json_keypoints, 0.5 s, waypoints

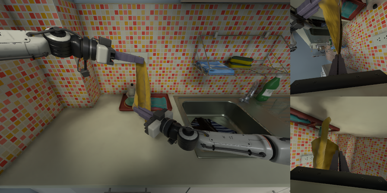R 548 41 151, 70 70 -12, -71 71 0, 5. L 595 21 374, 42 -86 -30, 90 44 0, 2. Base. Head 0 34. Camera 158 0 492, 82 0 -57, 0 -100 0
{"right": {"points": [463.2, -42.7, 165.7, 556.2, 32.7, 151.4, 538.8, 50.2, 151.4]}, "left": {"points": [545.2, 123.8, 409.0, 605.1, 25.5, 373.5, 585.5, 15.9, 373.6]}, "base": [0.0, 0.0, 0.000], "head": [0.001, 0.601]}

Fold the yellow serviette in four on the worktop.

{"right": {"points": [463.6, -44.4, 165.6, 555.0, 32.9, 151.3, 538.6, 48.9, 151.3]}, "left": {"points": [545.5, 123.8, 409.3, 605.3, 25.3, 373.7, 585.0, 15.6, 373.8]}, "base": [0.0, 0.0, 0.001], "head": [0.001, 0.603]}
